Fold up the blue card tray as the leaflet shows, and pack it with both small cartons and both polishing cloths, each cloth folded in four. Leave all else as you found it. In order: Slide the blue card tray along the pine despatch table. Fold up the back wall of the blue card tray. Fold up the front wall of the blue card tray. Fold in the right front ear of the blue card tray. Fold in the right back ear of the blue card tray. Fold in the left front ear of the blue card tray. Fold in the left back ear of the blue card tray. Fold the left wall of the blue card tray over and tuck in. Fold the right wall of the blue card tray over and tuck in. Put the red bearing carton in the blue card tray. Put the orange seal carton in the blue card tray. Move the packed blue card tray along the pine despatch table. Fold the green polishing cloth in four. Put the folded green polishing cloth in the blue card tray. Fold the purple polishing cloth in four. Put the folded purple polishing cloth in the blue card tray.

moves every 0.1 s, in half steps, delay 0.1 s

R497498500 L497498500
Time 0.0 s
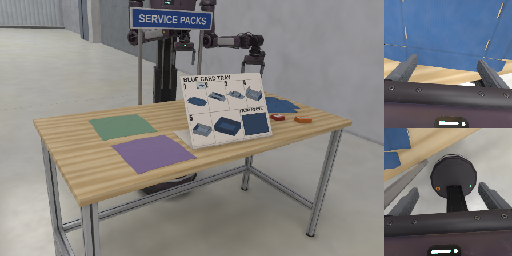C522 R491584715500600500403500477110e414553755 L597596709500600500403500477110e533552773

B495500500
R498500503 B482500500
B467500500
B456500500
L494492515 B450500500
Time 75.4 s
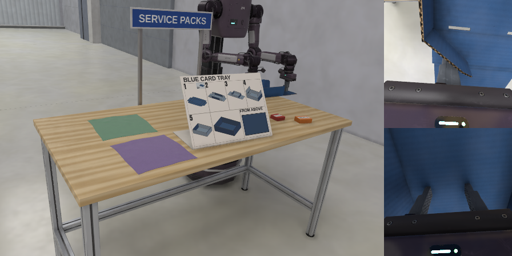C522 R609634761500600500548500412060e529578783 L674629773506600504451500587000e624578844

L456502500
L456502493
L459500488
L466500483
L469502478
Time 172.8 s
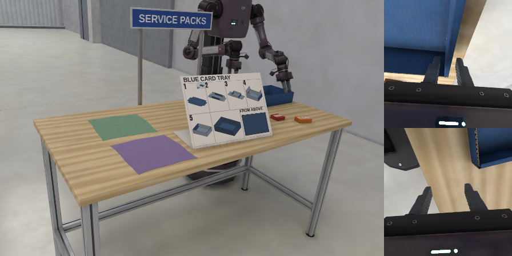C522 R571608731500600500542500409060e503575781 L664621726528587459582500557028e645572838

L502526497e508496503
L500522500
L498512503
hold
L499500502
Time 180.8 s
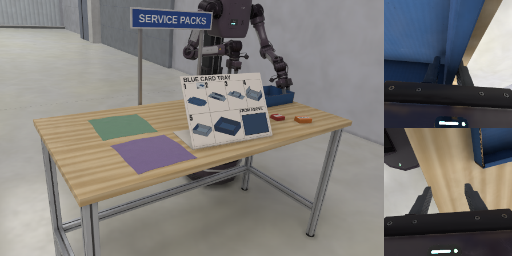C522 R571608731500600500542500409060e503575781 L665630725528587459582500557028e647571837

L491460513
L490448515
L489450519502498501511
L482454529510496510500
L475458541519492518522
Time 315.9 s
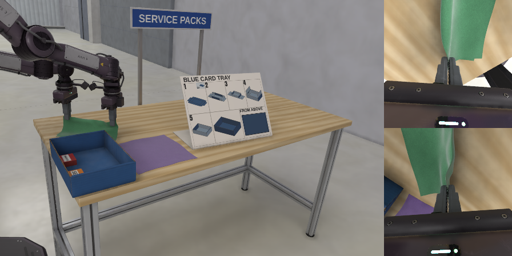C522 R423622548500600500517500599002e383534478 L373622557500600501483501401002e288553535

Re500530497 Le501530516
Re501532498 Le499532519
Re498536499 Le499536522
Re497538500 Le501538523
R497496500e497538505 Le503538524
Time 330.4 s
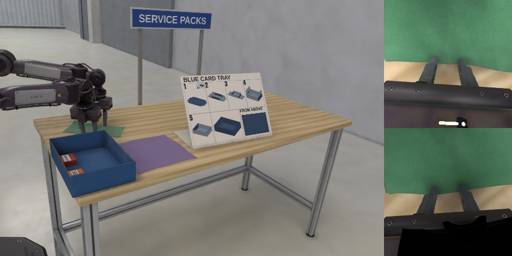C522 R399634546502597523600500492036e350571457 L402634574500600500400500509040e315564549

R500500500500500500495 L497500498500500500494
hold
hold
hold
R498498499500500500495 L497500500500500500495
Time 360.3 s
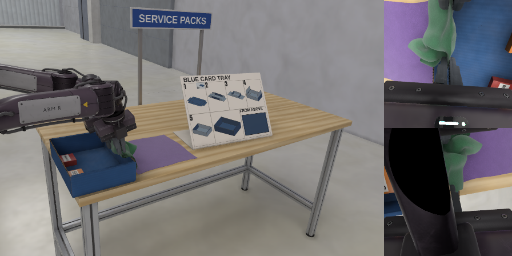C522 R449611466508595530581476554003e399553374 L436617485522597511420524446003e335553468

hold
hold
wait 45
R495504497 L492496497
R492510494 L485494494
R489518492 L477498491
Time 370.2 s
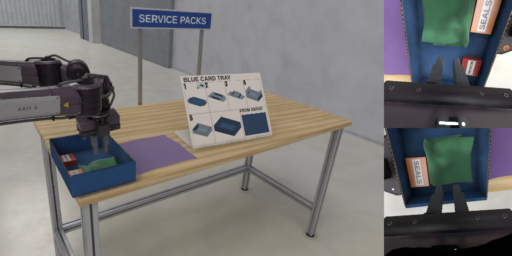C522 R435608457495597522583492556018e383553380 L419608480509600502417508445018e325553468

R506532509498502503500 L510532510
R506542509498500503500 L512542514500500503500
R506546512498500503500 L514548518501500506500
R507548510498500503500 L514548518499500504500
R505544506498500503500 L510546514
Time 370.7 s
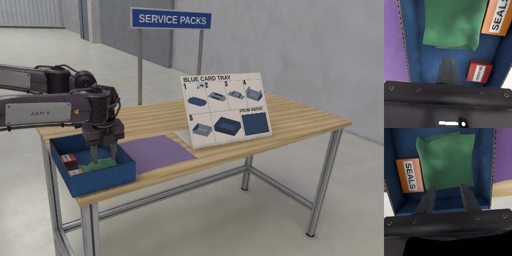C522 R437618460492598519583496555045e390553380 L423618484506600502417506445000e331553466

R502538504498500503500 L504542508502500501500
R498532503 L502536504
R497528500499500502500 L503528500500500503500
R498522499 L503522495e525496496
R500518500 L506516492
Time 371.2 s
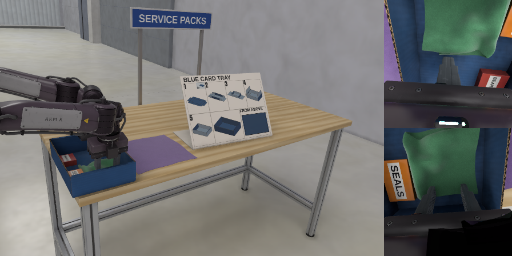C522 R438629461489598517583499555045e397553382 L425629486504600502417504445000e337552466

R498512499 L502512494
R498506499 L500510497
R497504500 L498508499
R497502500 L498504499
hold
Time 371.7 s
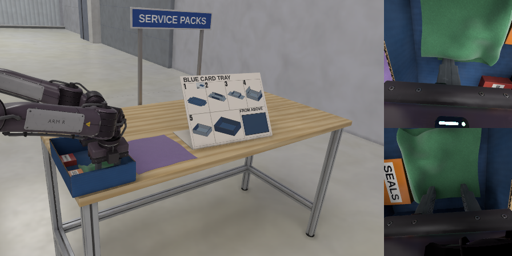C522 R438632461489598517583499555045e398552382 L426633485503600502417504445000e340552465

R498500499
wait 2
L502502501
L503502502
L504502505
L507502507
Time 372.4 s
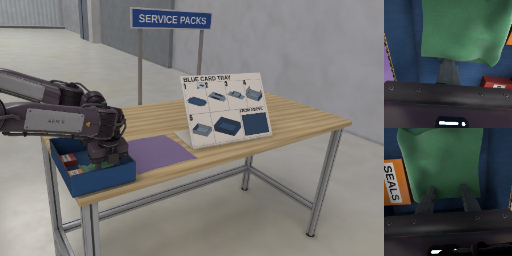C522 R438632461489598517583500555045e398552382 L426633485503600502417504445000e340552466

L507502507
L507502507
L507502507
L507502507
L508502506
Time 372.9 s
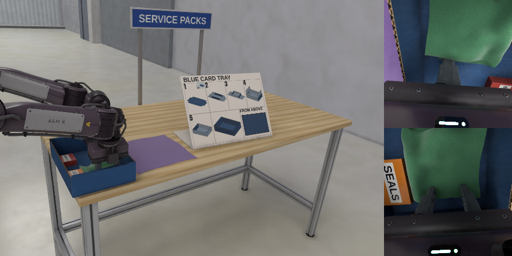C522 R438632461489598517583500555045e398552382 L429633487503600501417504445000e343551466

L505502506
L504502505
L504502505
hold
hold
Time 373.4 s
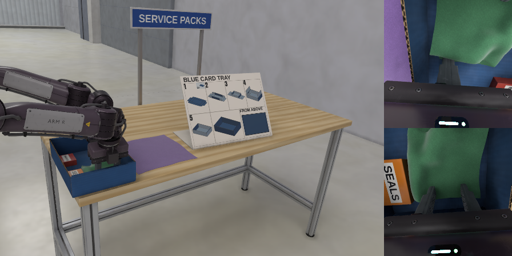C522 R438632461489598517583499555045e398552382 L431633489503600501417504445000e345550467

hold
L496496499
L494490501
L493480500
L490472497500500500515
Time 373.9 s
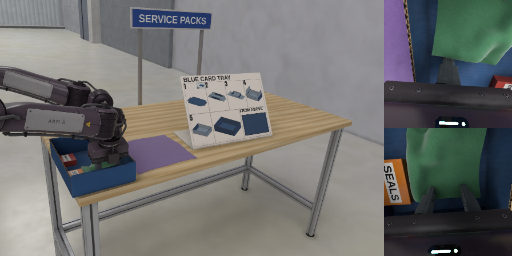C522 R438632461489598517583500555045e398552382 L430632489503600502417504445000e345551467

L486468492499500502500
L485470487498500503535
L488472482498500503500
L492476480498500503540
L495482479498500503528
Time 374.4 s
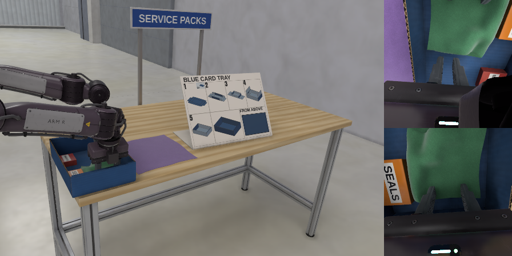C522 R438632461489598517583500555045e398552382 L428624486501600500417501445023e340552467

L498488482
L500494490
hold
hold
L500508493
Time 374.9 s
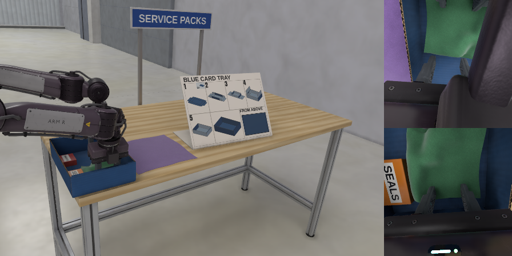C522 R438632461489598517583500555045e398552382 L427622483500600499417500444044e340552467

L502518487
L502526487
L501528491
L501528496
L500524497
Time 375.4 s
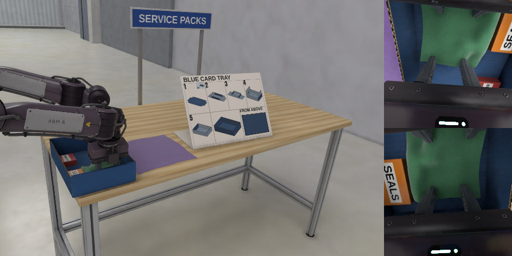C522 R438632461489598517583500555045e398552382 L428629480500600499417500445044e342551465

L498518499
L497512500
L496508502
L496504502
L495500504
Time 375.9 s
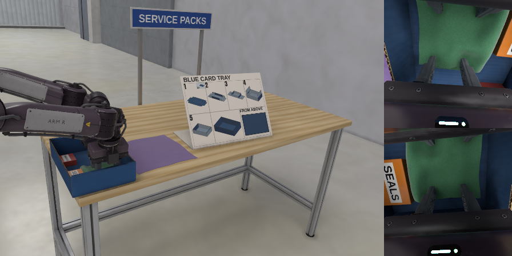C522 R438632461489598517583500555045e398552382 L428633481500600499417500444044e343551465

L493500507
L494500505
L495498504
hold
L497500500
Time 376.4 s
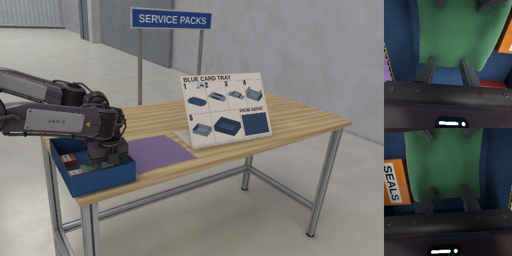C522 R438632461489598517583500555045e398552382 L427633482500600499417500445044e342551465

hold
hold
R498494499500500500497 L497492500
R498484499 L497484500
R499472502501500498500 L496472502501500498500
R500462500502500497509 L495460504502500497500
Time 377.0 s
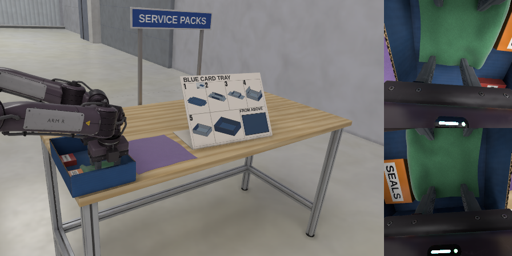C522 R438630461489598517583499555044e398553382 L427630482501600499417500444044e341551466

R500452500503500495500 L492452504505500493500
R502446501505500493500 L492444504501500491500
R503446500503500492500 L491444506501500491500
R506446499501500491500 L491446509503500490500
R507452500501500491500 L491452509503500492500
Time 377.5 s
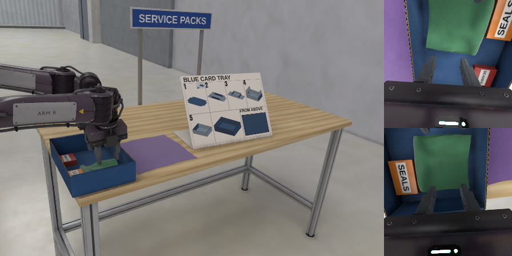C522 R439616461495598520583493555044e393553380 L425616484508600502417508445044e333553467

R507460500501500491500 L493460507503500492500
R503478500500500493500 L495478504
hold
hold
R500498500
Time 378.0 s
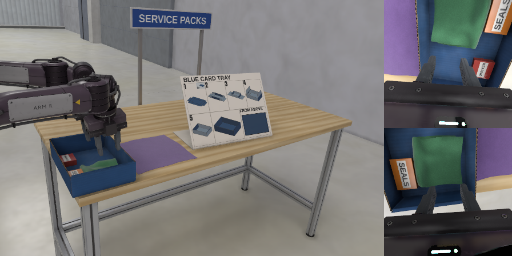C522 R441610462501598521583488555044e392553378 L424610485512599503418512445044e328553467

R500496500 L499496502
R509490504 L505490513
R520482509498500499500 L512482528
R528476515494500498500 L516476536502500501500
R533472519494500498500 L518472540
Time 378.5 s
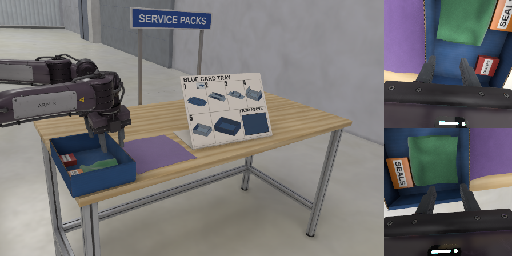C522 R444607463501598520583488555044e392553381 L426607489512599504418512445044e330553468

R538470519495500497500 L519470543500498503500
R538468519495500497500 L518468544
R539466518495500497500 L520466548
R540466519495500497500 L520466548
R544466521493500495500 L521466549
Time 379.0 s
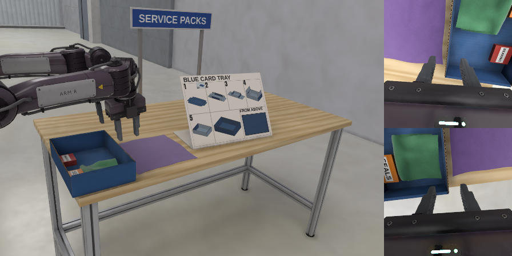C522 R456598469504599514582489556044e401550394 L433598504511599504418511444044e341551473

R545464522492500497500 L525466552500498503500
R545466527493500500500 L527466551
R543468533494500501500 L530468551499500504500
R542470535494500501500 L531472546498500506500
R540474533493500503500 L533472543497500505500
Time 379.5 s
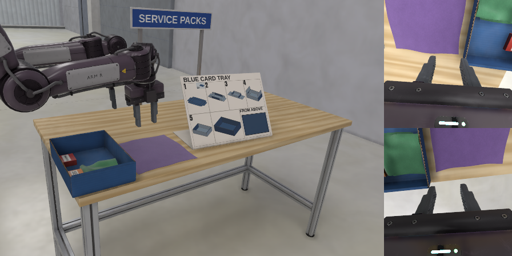C522 R468590477504600508582492557044e411545403 L440590517507600503418508443044e352548479

R537474534493500503500 L531474542497500505500
R536474533496502502500 L530476541499500504500
R534476532496500502500 L528476540499500504500
R531478529496500502500 L528476537498500503500
R527478524496500502500 L524478532498500503500
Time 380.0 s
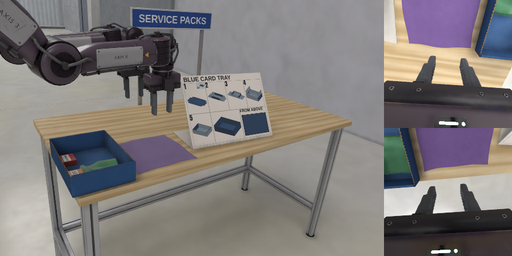C522 R479583487501600502582498557044e424532414 L450583529502600501418502443044e366538487

R523482519497500500500 L519482526
R512488511 L508488513502500501500
R500494500500500500500
L495498497500500500500
hold
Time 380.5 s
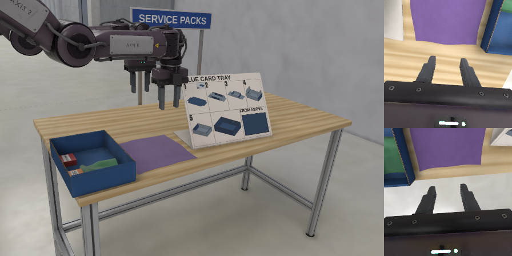C522 R484581491500600500582500557044e430524419 L453581534500600500418500443044e372532491

hold
hold
hold
R499498494
R497498493
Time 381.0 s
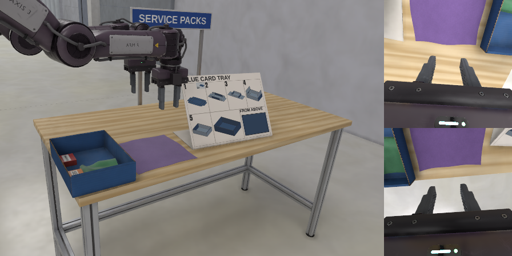C522 R484581491500600500582500557044e430524419 L453581534500600500418500443044e372532491

hold
hold
hold
R497500498 L498502499
R497508498e505502503 L498508499e510500503
R497520498e505516503 L498520496e510514503
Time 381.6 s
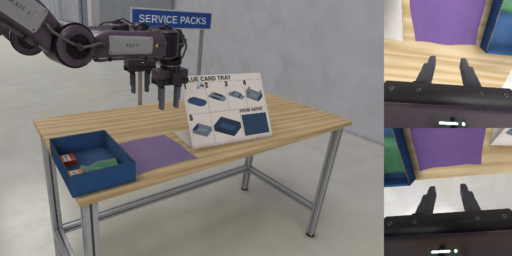C522 R484581490500600500582500557044e430524419 L453581534500600500418500443044e372532491

R497532498e507526505 L498532496e508526503
R498540496e508530503 L498540499e508532503
R498550496e508532503 L498548499e508534503
R497548498e508532503 L497548498e508534503
R497540498e507532505 L497540498e508534503
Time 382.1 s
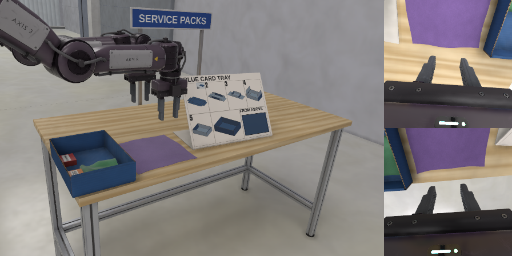C522 R484592490500600500582500557044e430533419 L453592534500600500418500443044e373541491

R498536496e507532505 L498536496e507534505
R497536498e505532503 L497536498e507532505
R497538498e507530505 L497540498e508530503
R497536498e507530505 L498536499e508532503
R498538496e508532503 L498538499e508532503
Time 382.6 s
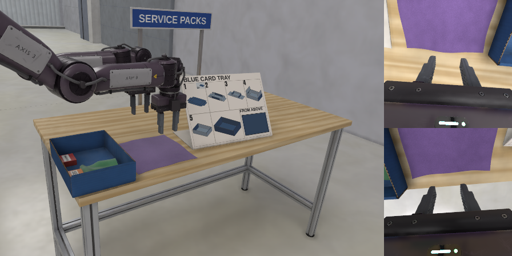C522 R484605491500600500582500557044e430547419 L453605534500600500418500443044e373554491

R498540496e507532505 L498540499e507534505
R498538496e505532503 L498538496e505534503
R497536498e505530503 L497536498e506532502
R495536497e507530505 L497536498e508530503
R497536498e507530505 L498536499e508532503
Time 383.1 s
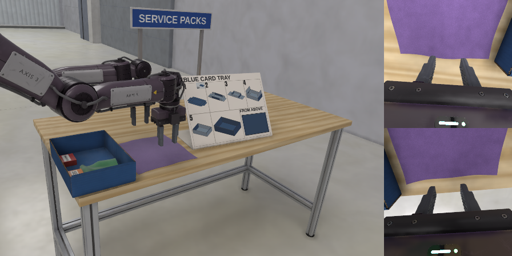C522 R484616490500600500582500557044e430558419 L453616534500600500418500443044e373566491

R498536496e507532505 L498536499e508534503
R497532498e505534503 L497532498e507534505
R497522498e504528505 L497522498e507528505
R497510498e504510505 L497510498e507512505
hold
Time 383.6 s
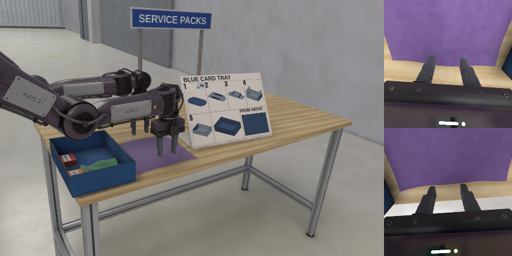C522 R483624490500600500582500557044e430567419 L453624534500600500417500443044e373575491

hold
hold
hold
L498500499
R498506503 L497506505500498500500
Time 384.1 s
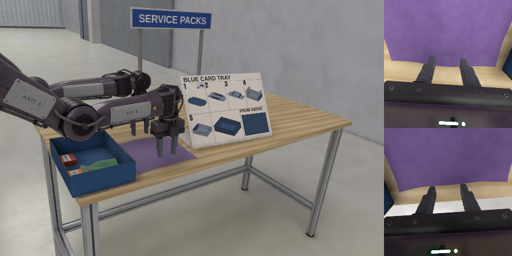C522 R483625490500600500582500557044e430568419 L453624534500600500418500443044e373575491

R495514507 L495516511
R494520508 L494522513
R496524509 L495524511
R495522507 L495524507
R496520502 L495522504
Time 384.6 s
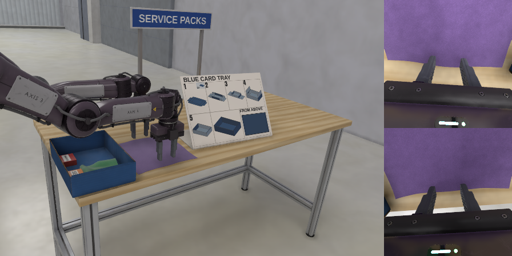C522 R483629493500600500582500557044e431565421 L453629537500600500418500443044e373574492

R497518498 L496518499
R497512498 L498514499
R498508496 L498508499
R498504496 L497504498
L497504498
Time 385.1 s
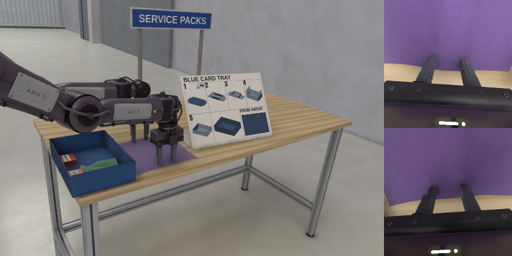C522 R483634494500600500582500557044e432563421 L453634537500600500418500443044e373574492

hold
hold
R496504495500500500491 L497504498500500500492
hold
hold
hold
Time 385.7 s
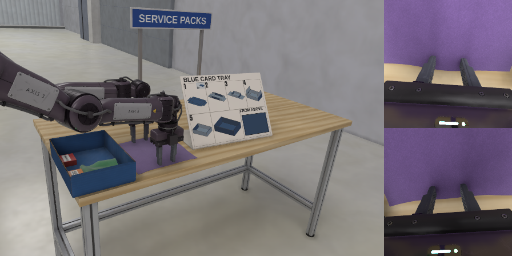C522 R483634494500600500582500557039e432563422 L453634537500600500418500443042e373574493

R496504495500500500497 L497504498500500500496
hold
hold
R498504496500500500494 L497504498500500500494
hold
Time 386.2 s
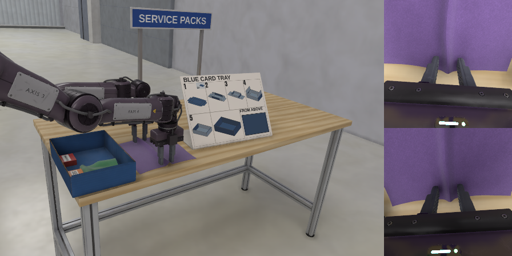C522 R483634494500600500582500557033e432563422 L452634537500600500418500443033e373574492

hold
hold
R496504495500500500495 L498504499500500500495
hold
hold
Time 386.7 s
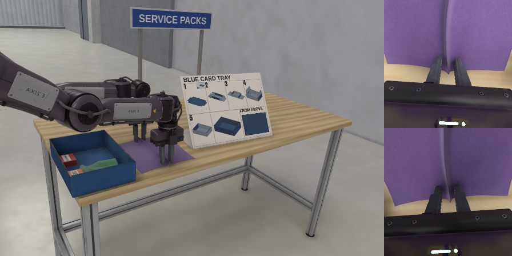C522 R483634494500600500582500557022e432563422 L453634537500600500418500443022e373574493

R496504495500500500495 L497504498500500500495
hold
hold
R496504495500500500495 L497504498500500500495
hold
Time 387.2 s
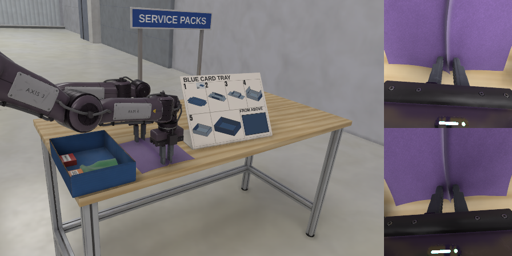C522 R483634494500600500582500557013e432563422 L453634537500600500418500443013e373574493

hold
R496504495500500500496 L497504498500500500496
hold
hold
R498504496500500500497 L497504498500500500497
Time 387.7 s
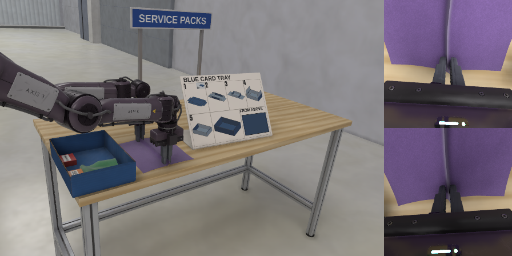C522 R483634494501600500582499557008e432563421 L453634537501600500418500443008e373574492

hold
R496502495499500502505 L497504498499500502505
R496504495499500502495 L497504498499500502495
hold
hold
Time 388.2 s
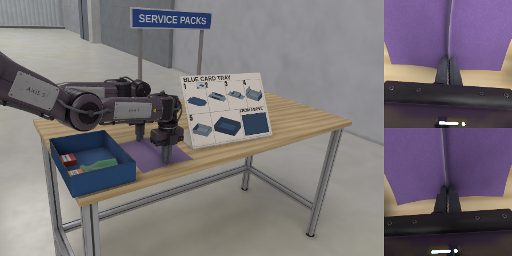C522 R483634494500600500582500557002e432562422 L453634537500600500418500443002e374573493

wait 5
R496500495 L497500498
R496490495e502484501 L497492498e504484501
R496474495e502468501 L497476498e506468502
R496458495e503456502 L497458498e506456502
R495448494e503454502 L495448497e505454503
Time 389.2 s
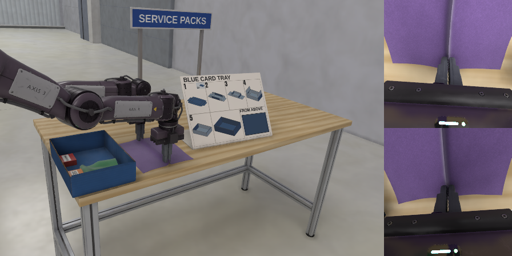C522 R483632494500600500582500557002e432560422 L453632538500600499418500443002e373571492

R495450494e503454502 L496450495e505454503
R495458497e504452505 L497458498e507452505
R497460498e505450506 L498462499e508452503
R498462499e507450505 L498462499e508452503
R498460496e505452503 L498462499e507454505
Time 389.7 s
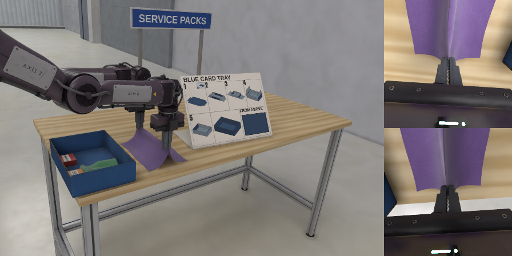C522 R483618494500600500582500557002e432548421 L453618537500600499418500443002e373558492

R496458495e505454503 L497460498e507454505
R496460495e505452503 L497460498e508454503
R496462495e507450505 L498462496e508454503
R498460496e505452503 L497462498e507454505
R498462496e504452505 L497462498e507454505
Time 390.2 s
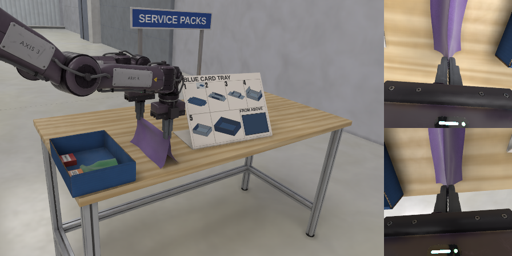C522 R483609494500600500582500557002e432540421 L453609537500600500418500443002e373550492

R495464497e504450505 L497464498e508452503
R495470497e507446505 L497470498e509450504
R496482495e508460506 L497482498e509464504
Re507480505
hold
